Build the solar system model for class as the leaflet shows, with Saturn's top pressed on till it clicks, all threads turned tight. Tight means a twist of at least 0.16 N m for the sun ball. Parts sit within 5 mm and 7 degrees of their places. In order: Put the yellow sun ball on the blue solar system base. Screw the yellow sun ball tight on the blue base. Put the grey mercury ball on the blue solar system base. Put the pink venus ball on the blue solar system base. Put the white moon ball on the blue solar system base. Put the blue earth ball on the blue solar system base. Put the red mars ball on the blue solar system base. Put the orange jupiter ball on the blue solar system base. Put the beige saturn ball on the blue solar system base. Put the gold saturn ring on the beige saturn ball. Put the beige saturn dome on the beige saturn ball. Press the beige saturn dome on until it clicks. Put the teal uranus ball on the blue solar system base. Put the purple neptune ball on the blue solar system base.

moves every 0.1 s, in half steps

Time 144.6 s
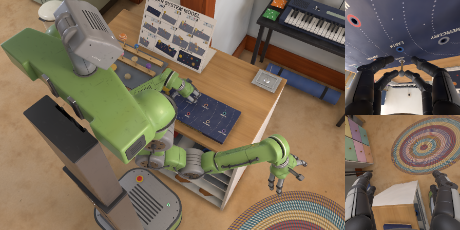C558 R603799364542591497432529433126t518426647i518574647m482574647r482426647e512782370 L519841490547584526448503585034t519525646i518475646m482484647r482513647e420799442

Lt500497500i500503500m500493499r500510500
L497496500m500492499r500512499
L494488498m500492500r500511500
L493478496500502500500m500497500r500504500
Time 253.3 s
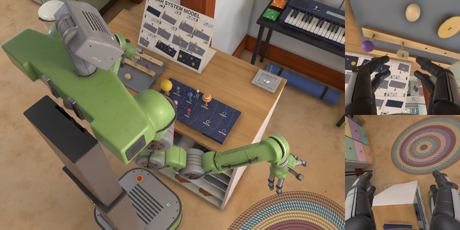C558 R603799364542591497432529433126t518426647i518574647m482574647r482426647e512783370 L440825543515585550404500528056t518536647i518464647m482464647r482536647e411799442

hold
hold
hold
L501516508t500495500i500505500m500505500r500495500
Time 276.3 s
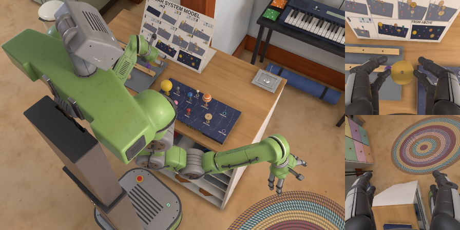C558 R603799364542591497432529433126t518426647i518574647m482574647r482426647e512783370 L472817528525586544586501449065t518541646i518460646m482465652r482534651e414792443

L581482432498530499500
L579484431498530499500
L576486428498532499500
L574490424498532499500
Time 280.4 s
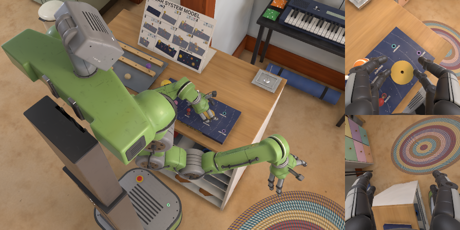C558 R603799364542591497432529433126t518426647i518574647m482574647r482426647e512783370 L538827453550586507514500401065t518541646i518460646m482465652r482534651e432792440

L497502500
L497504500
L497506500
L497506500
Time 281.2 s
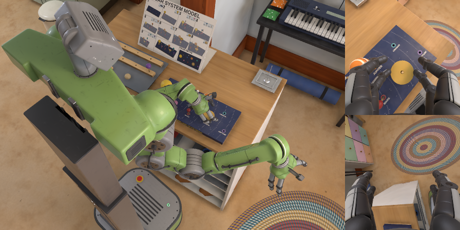C558 R603799364542591497432529433126t518426647i518574647m482574647r482426647e512783370 L538830453550586507514500401065t518541646i518460646m482465652r482534651e431792440

L497506497
L494504498
hold
L496500499
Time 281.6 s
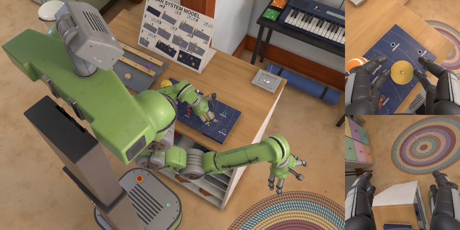C558 R603799364542591497432529433126t518426647i518574647m482574647r482426647e512783370 L537831453550586507514500401065t518541646i518460646m482465652r482534651e431793440

hold
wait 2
Lm500506499r500494499
L497494500m500502500r500498500
L497474500m500499500r500501500
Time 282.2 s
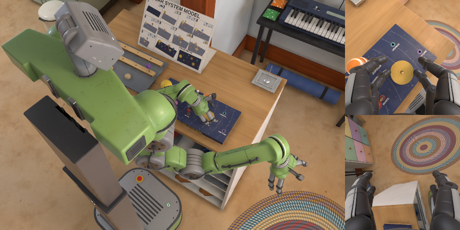C558 R603799364542591497432529433126t518426647i518574647m482574647r482426647e512783370 L537831453550586507514500401065t518541646i518460646m482465651r482534651e431793440

L497452500t500502500i500498500m500499500r500501500
L497440500t500503500i500497500m500498500r500502500
L497444500t500504500i500496500m500497499r500503499
L498462499t500506500i500494500m500496498r500505498
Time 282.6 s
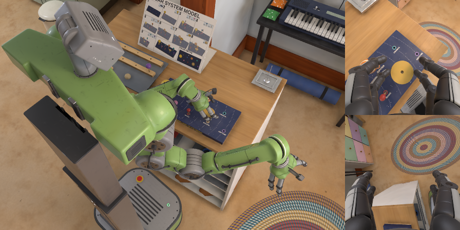C558 R603799364542591497432529433126t518426647i518574647m482574647r482426647e512783370 L537820453550586507514500401070t518544646i518457646m482463651r482536651e433790440

Lt500509500i500490500m500493496r500509497
L497498500t500506500i500493500m500492496r500511497
Lt500502500i500498500m500492497r500508497
Lt500499500
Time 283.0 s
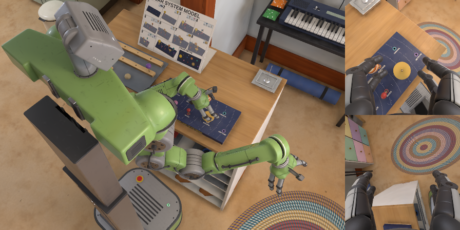C558 R603799364542591497432529433126t518426647i518574647m482574647r482426647e512783370 L537819453550586507514500401086t518551646i518449646m482455647r482546647e433790440

Lt500502501i500498501m500493500r500505500
Lt500509502i500489502m500487502r500513502
Lt500518501i500481501m500479501r500521501
Lt500517500i500480499m500478499r500522499
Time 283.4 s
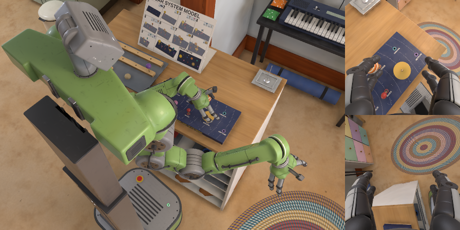C558 R603799364542591497432529433126t518426647i518574647m482574647r482426647e512783370 L537819453550586507514500401105t518560648i518439648m482441649r482559648e433790440

Lt501513498
Lt501507499
hold
Lt500501500i500499500
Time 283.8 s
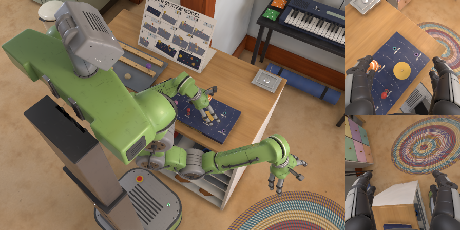C558 R603799364542591497432529433126t518426647i518574647m482574647r482426647e512783370 L537819453550586507514500401126t519574647i518427647m482427647r482573647e433790440

L497494500t500494500i500503500m500502500r500498500
L497470500t500488500i500509500m500508500r500492500
L490448505502498501500t500489500i500512500m500511500r500488500
L467444524499494504500t500491500i500511500m500511500r500489500
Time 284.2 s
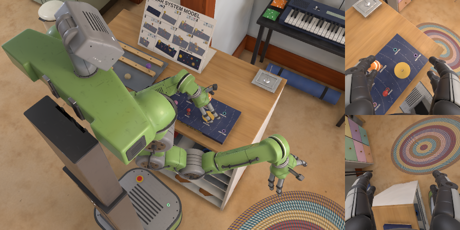C558 R603799364542591497432529433126t518426647i518574647m482574647r482426647e512783370 L537813453550586507515500401112t519564647i518435647m482434647r482566647e434788440

L439458548499488507500t500494500i500511500m500510500r500490500
L420474561498482512500t500495500i500511500m500510500r500489500
L412490567497478513500t500495500i500511500m500510500r500489500
L411500569497478513500t500494499i500511499m500510499r500489499
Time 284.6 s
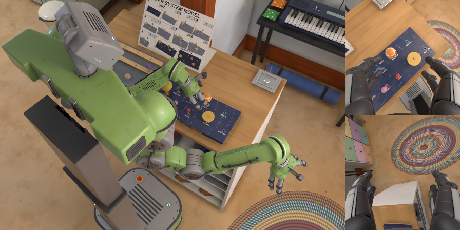C558 R603799364542591497432529433126t518426647i518574647m482574647r482426647e512783370 L522807465544589511526500403092t519556647i518448647m482446647r482553647e428787442

L411506569496476515500t500493500i500511495m500510499r500489497
L412508567494474516500t500493500i500512491m500511494r500489492
L412512567496474517500t500492500i500513485m500512489r500487486
L410514566494474516500t500492496i500512488m500513485r500488487
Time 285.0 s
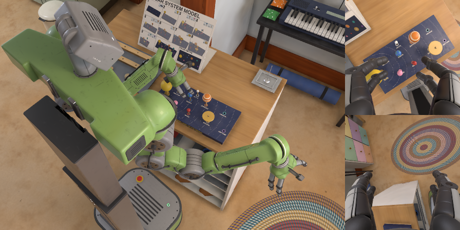C558 R603799364542591497432529433126t518426647i518574647m482574647r482426647e512783370 L506809477534593514540499408071t519549647i518462640m482459644r482540642e421786442

L410516566494472516500t500491492i500503493m500511489r500491491
L410520566491470516500t500491489i500503498m500503494r500497496
L409522564491468516500t500488487i500502499m500503498r500498499
L409526564490468515500t500490493i500502499
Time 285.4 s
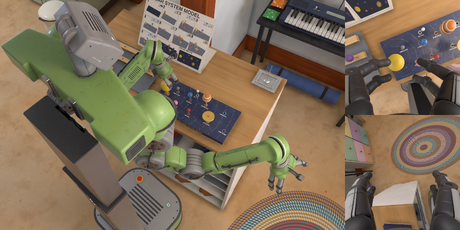C558 R603799364542591497432529433126t518426647i518574647m482574647r482426647e512783370 L486813492520597514560499420048t519534636i518470631m482470631r482529630e417785443

L412528561490468515500t500494502i500508498m500509498r500491498
L411530559490466515500t500506505i500501500m500501500r500499500
L411532559490466512500t500502499
L411534556488466511500t500499494
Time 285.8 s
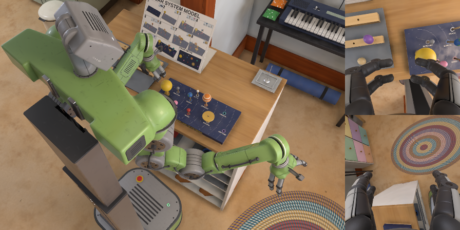C558 R603799364542591497432529433126t518426647i518574647m482574647r482426647e512783370 L468819504508599509577499436044t519533636i518473630m482474630r482526630e415784444

L412538554488468511500t500495495
L411542553489468509500t500499498i500503499m500503499r500497499
L409548552491466508500t500493497i500512496m500512496r500489496
L410552547491466508500t500499499i500499500m500499500r500501500
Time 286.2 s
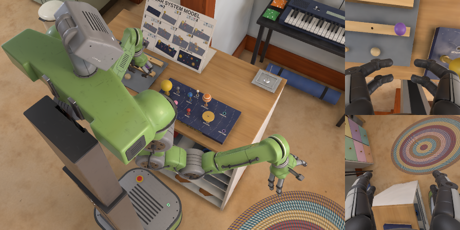C558 R603799364542591497432529433126t518426647i518574647m482574647r482426647e512783370 L450828515502600501590499456036t519528631i518476629m482476629r482524629e415784448

L413556541490468505500
L419560534493472505500t500502501m500493502
L430560524497476503500i500497501m500497501r500503501
L450554513499484502500
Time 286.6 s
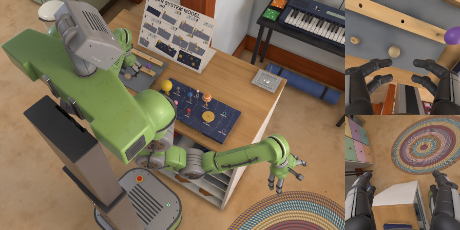C558 R603799364542591497432529433126t518426647i518574647m482574647r482426647e512783370 L433840522499600495597500475039t519528630i518472630m482472630r482527630e414787452

L469542505502490501500
L486526501502496501500
L494510500
hold
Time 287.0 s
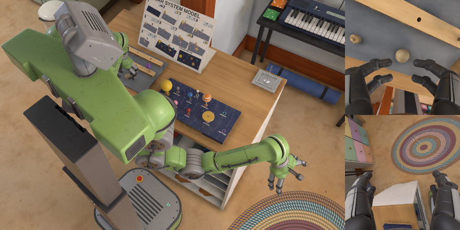C558 R603799364542591497432529433126t518426647i518574647m482574647r482426647e512783370 L429846523499600495598500479039t519528631i518472630m482472630r482528630e413789451

hold
L498500499
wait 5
L498500499
hold
hold
hold
L497512497
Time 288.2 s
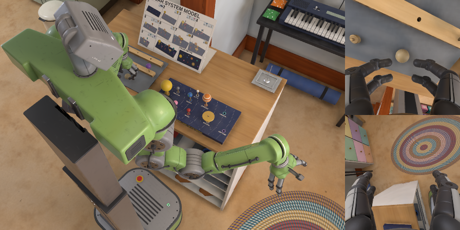C558 R603799364542591497432529433126t518426647i518574647m482574647r482426647e512783370 L430846523499600495598500479039t519528631i518472630m482472630r482528630e413790451

L497522497
L497526497
L498524499
L497520500
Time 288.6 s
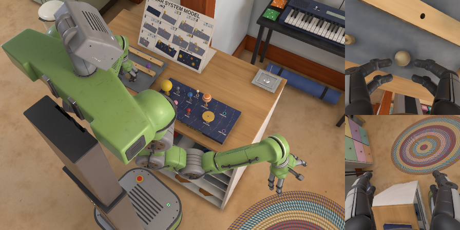C558 R603799364542591497432529433126t518426647i518574647m482574647r482426647e512783370 L429851523499600495598500479039t519528631i518472630m482472630r482528630e413791451

L497512500
L498506499
L498504499
hold
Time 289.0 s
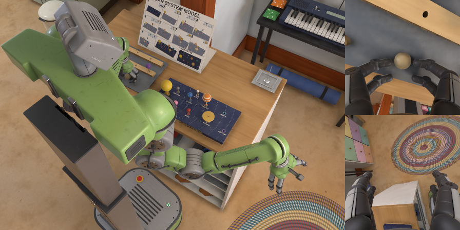C558 R603799364542591497432529433126t518426647i518574647m482574647r482426647e512783370 L429853523499600495598500479039t519528631i518472630m482472630r482528630e413791451

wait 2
L498500499
L498502499
hold
L497500500
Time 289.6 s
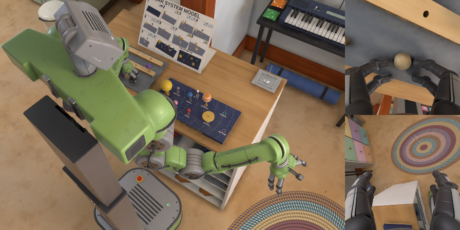C558 R603799364542591497432529433126t518426647i518574647m482574647r482426647e512783370 L429854523499600495598500479039t519528631i518472630m482472630r482528630e413792451

hold
hold
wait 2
Lt500493500i500505500m500505500r500495500
hold
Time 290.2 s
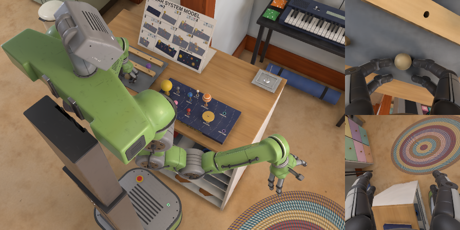C558 R603799364542591497432529433126t518426647i518574647m482574647r482426647e512783370 L429854523499600495598500479034t519524631i518474630m482474630r482526630e413792451

Lm500505500r500495500
Lt500501500m500505500r500495500
Lt500504500i500499500m500505500r500495500
Lm500505500r500495500
